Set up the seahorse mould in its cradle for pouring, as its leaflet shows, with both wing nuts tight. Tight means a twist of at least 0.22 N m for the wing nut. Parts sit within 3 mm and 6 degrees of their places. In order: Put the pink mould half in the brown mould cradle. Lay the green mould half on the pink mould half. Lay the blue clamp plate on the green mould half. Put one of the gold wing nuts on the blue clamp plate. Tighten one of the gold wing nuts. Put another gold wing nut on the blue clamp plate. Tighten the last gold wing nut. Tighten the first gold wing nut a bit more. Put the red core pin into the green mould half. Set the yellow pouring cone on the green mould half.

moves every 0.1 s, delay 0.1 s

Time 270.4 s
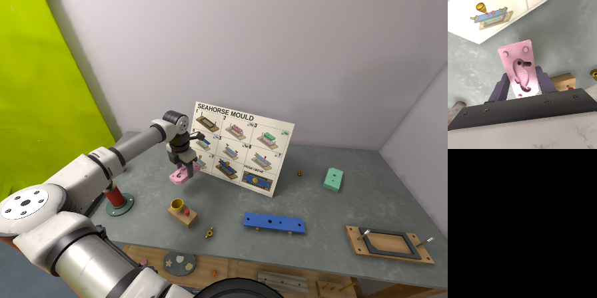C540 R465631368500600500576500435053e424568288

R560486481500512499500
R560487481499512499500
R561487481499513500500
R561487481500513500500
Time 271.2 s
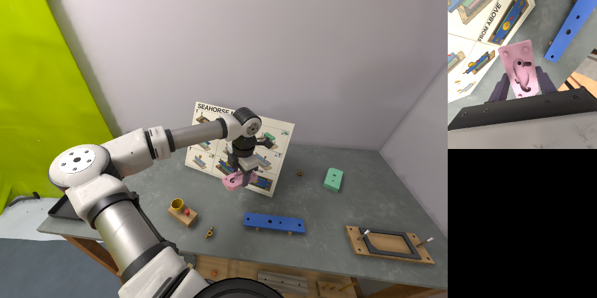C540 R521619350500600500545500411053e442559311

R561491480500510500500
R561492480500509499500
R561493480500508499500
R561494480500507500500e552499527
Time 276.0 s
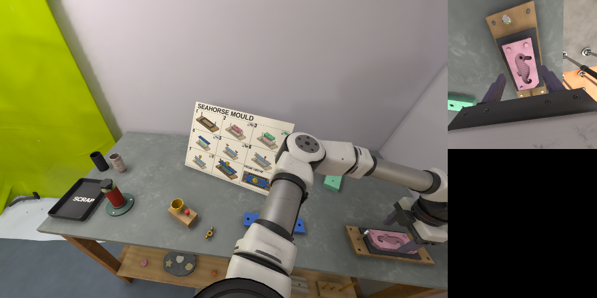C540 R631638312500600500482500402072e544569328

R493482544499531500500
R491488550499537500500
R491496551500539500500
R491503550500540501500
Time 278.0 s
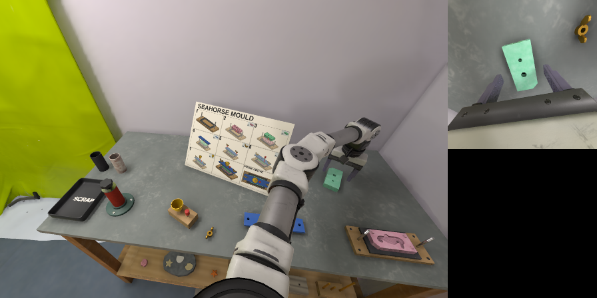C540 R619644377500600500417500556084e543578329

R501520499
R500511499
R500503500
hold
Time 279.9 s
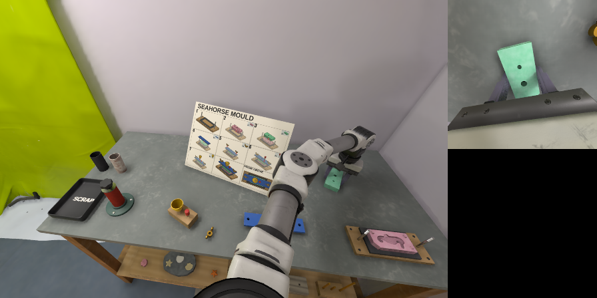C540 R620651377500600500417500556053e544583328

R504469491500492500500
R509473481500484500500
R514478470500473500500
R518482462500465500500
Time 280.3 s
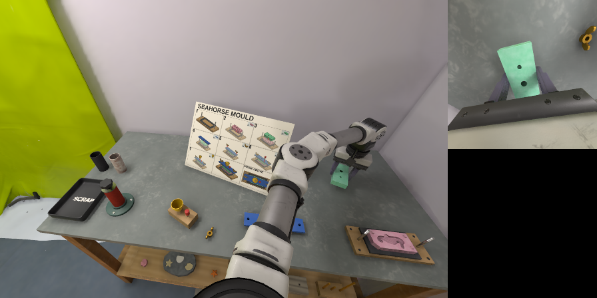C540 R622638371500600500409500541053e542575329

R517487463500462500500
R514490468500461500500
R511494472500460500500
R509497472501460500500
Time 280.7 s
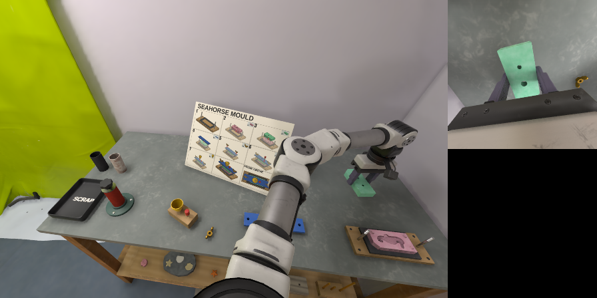C540 R629633356500600500401500485053e543572328

R507499467501460499500
R504501459500460499500
R502504451500460500500
R501507445500461500500
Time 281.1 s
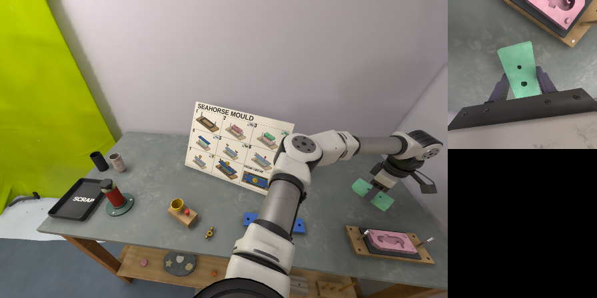C540 R632633342500600500422500437053e542570329

R501508442500462499500
R500508444500463499500e502502499
R499506455500470500500
R499504468500480500500
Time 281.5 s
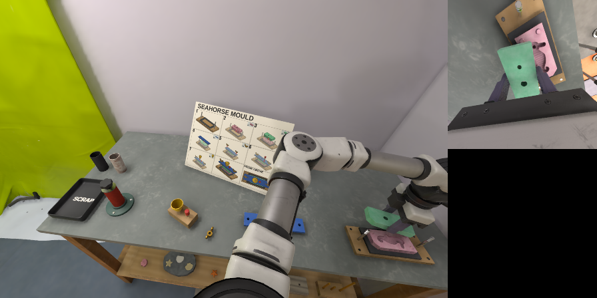C540 R632637315500600500474500403053e543570328

R500501484499489500500
hold
hold
R500500500
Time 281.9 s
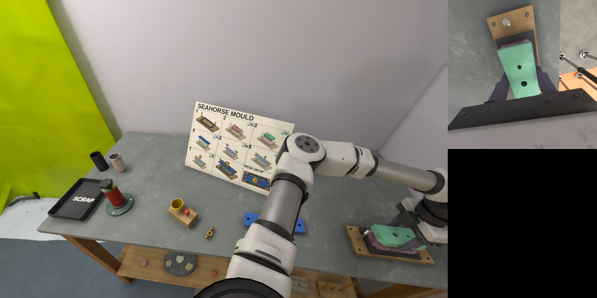C540 R632637310500600500488500401053e544570328

R500501500
R500504501
R501507501
R501509501501501500500
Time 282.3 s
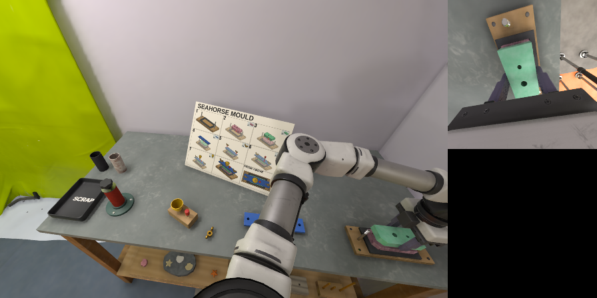C540 R632639310500600499488499401053e544571328

R500508500
R500505500
hold
hold
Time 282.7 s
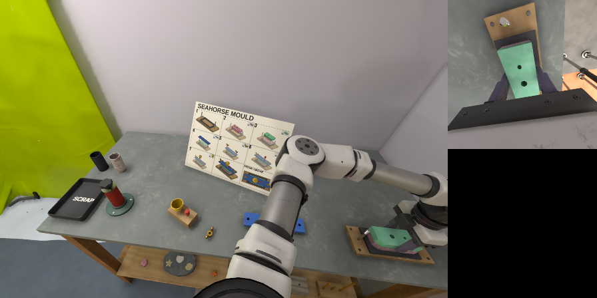C540 R632641310501600500487500401053e544571328

R500502500500500501519
hold
hold
hold
hold
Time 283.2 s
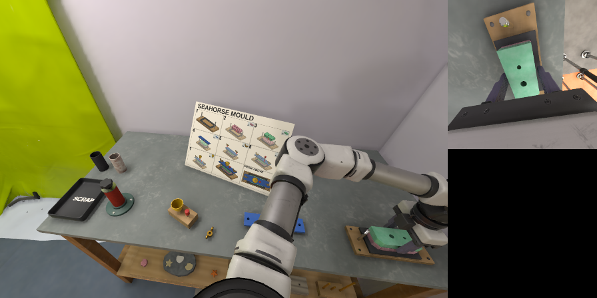C540 R632642310500600500487500401067e544572328

hold
R500498500
R500487500
R497476500
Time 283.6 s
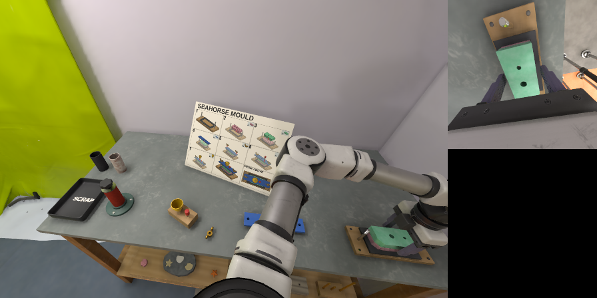C540 R632641310500600500487500401072e544572328

R487476501500500500497
R475481503
R459485505
R446489507499499500500
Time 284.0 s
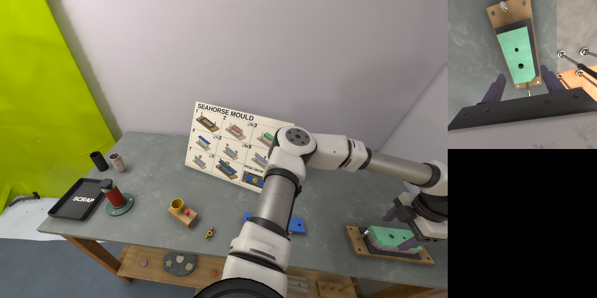C540 R621631311500600501487501401069e534565332

R441493509
R441497510
R441502512
R441506513
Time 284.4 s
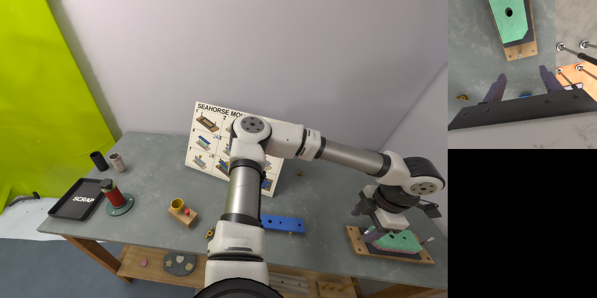C540 R599629314501600500488500401069e514562336

R441511514
R442514515
R442515515e439509491
R442515514
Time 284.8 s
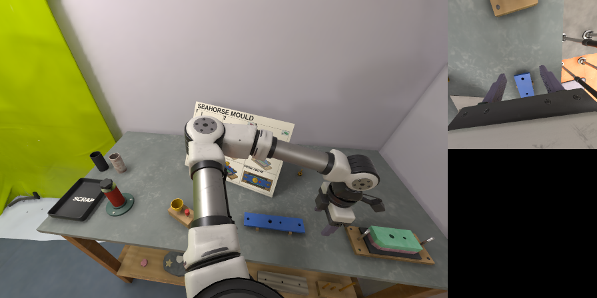C540 R573634320501600500488500401069e488563335

R444515514
R447514513
R458511510
R471508507
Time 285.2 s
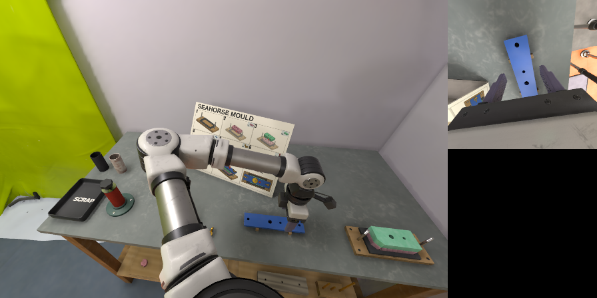C540 R548641326501600500488500401069e459566325

R485504504
hold
hold
hold
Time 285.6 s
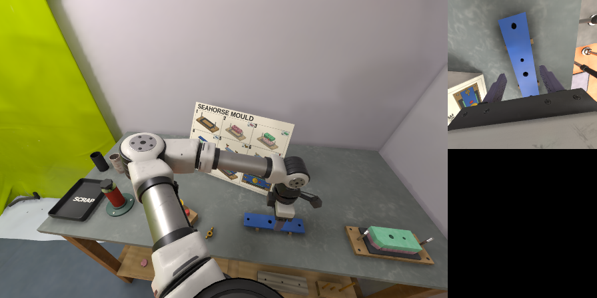C540 R544642327500600500488500401069e455566323

R499508499
R497515497
R497517497
R498515498
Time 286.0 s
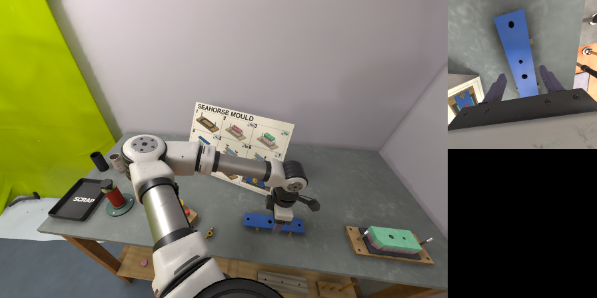C540 R543647326500600500488500401069e455569323

R500508499
R500502500
hold
R500500500500500500460
R500500500500500500460
R500500500500500500460
hold
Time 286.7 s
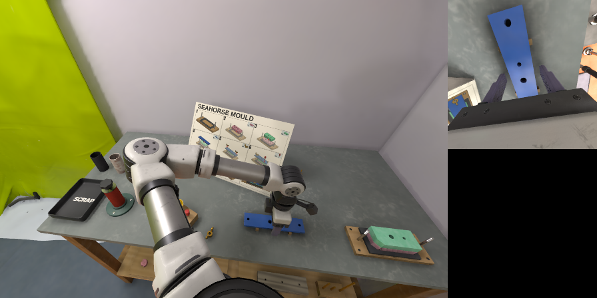C540 R543649326500600500488500401069e455570323

hold
R500500500500500500460
R500500500500500500460
R500500500500500500490
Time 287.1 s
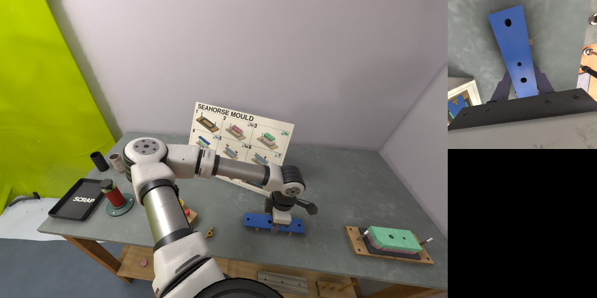C540 R543649326500600500488500401047e455570323

R500500500500500500490
R500500500500500500490
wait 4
R500487500
R503474500
R513469497
R526470493
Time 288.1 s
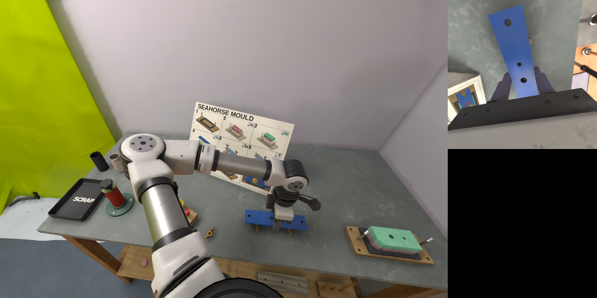C540 R544642326500600500488500401047e455567323

R540471489
R550472486
R555473485
R556475485
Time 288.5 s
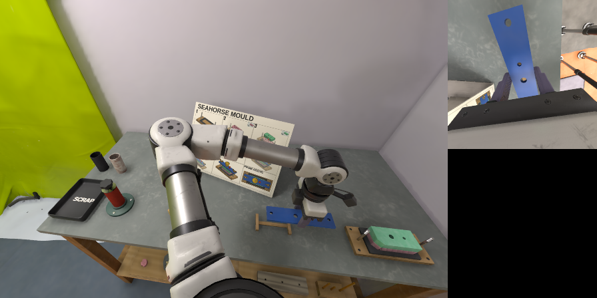C540 R566628320500600500488500401047e477559332

R556480486
R557486487
R559496490
R561504491e561509501
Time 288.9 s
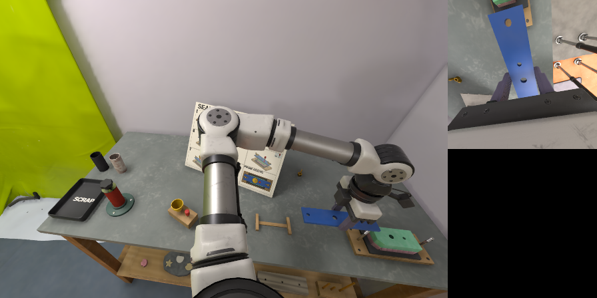C540 R587622315499600500488500401047e496556335

R561509492
R561510492
R559510492
R556510493
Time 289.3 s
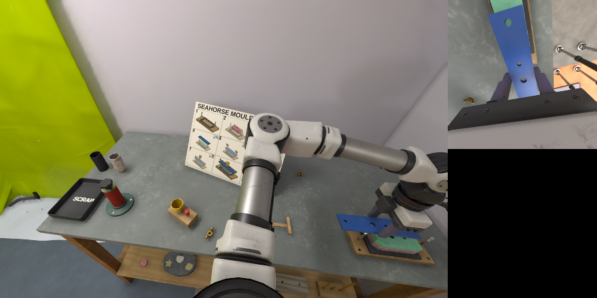C540 R614626312499600499488499401047e524560334

R545508495
R531505496
R515502499
hold
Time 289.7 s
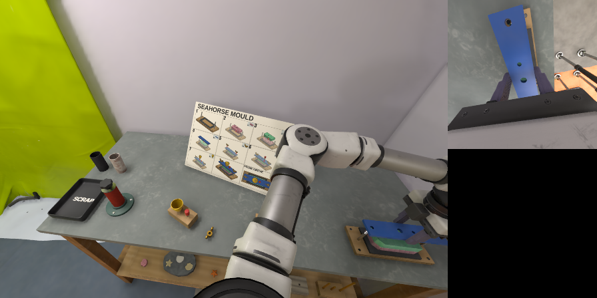C540 R631628309500600499488499401047e542564328

hold
hold
R499504500
R499509500
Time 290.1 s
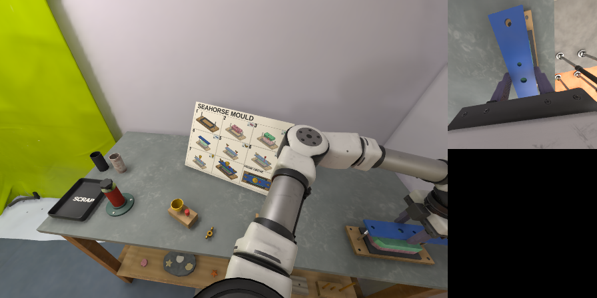C540 R631629310500600500488500401047e543564328

R499511501
R500512501
R500513500
R500513500500501500500
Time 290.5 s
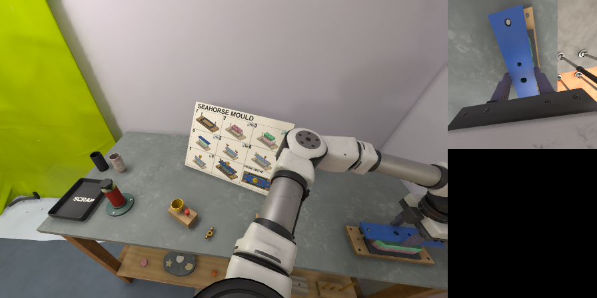C540 R631634310500600500488500401047e543566328

R500508500
hold
hold
R500500500501500500515
hold
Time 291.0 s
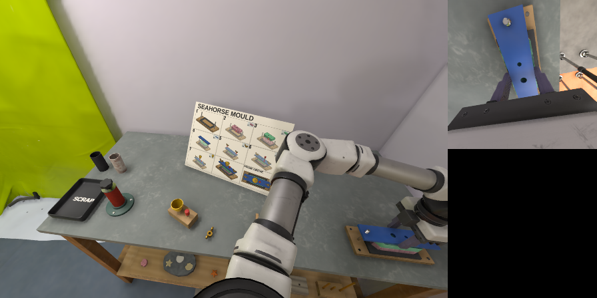C540 R631637310500600500487500401047e543568328

hold
hold
hold
hold
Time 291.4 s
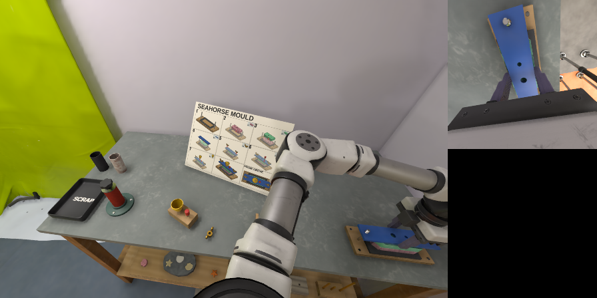C540 R631637310500600500487500401053e543568328

hold
hold
R499498500
R498488500
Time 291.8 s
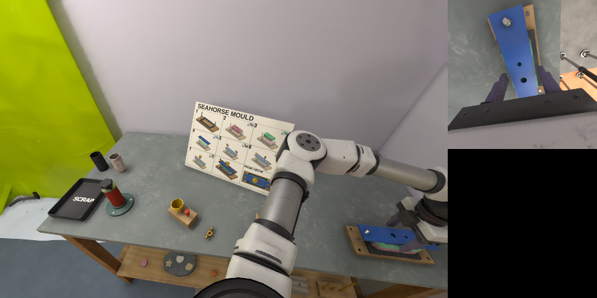C540 R631637310500600500487500401062e544568328

R494477501499500500482
R479475504
R461479507500499500500
R448483508500498500500
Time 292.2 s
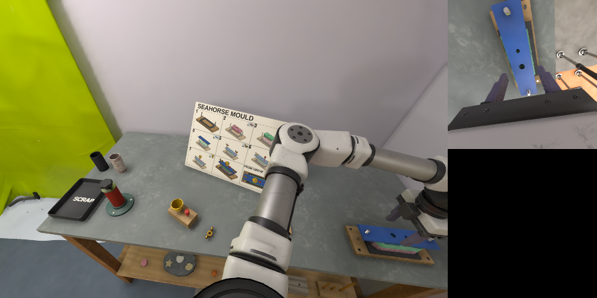C540 R622627311501600500487500401056e534562331

R441486508500496500500
R437493508500491501500
R436499507499486501500
R435505506499482501500
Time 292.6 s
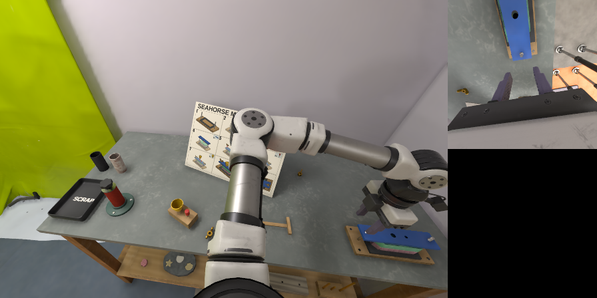C540 R599624314501600501497501400044e515557335

R434508505500480501500
R434508505500479500500e433500492
R434508505499479500500
R435509505499479500500
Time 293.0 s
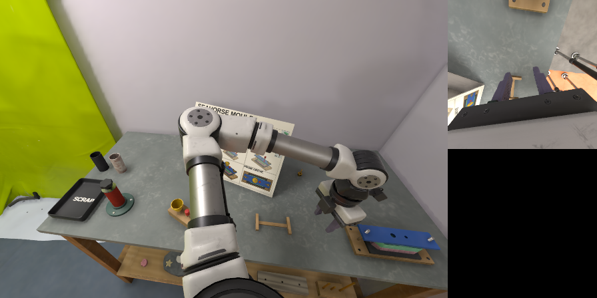C540 R567627316501600500530500405044e479556332

R434509505500479501500
R434509504500480501500
R434509504500480500500
R434509505499479500500
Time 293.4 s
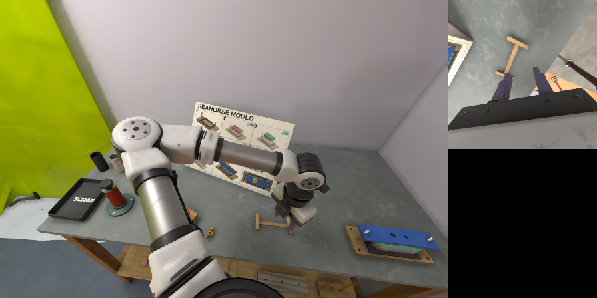C540 R542631318501600500554500416044e457556321

R435508505499479501500
R435509504500481501500
R435510502500482501500e455505438
R436512499500485501500
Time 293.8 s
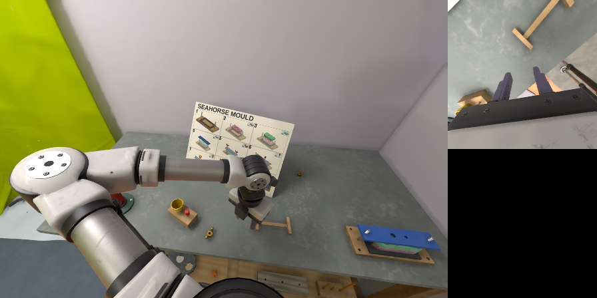C540 R514635320501600500577500436044e432556298

R440513497500489501500
R452512495500493501500
R467509495500496500500
R483505498
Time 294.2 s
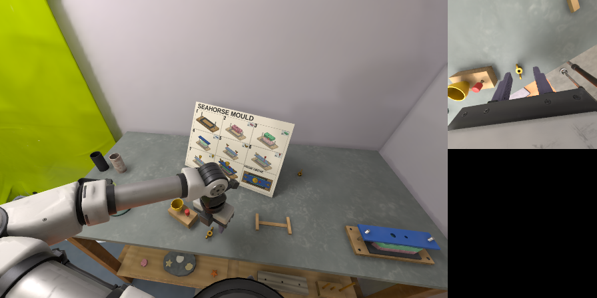C540 R491640318500600500586500449044e419558272

hold
hold
hold
R500512499
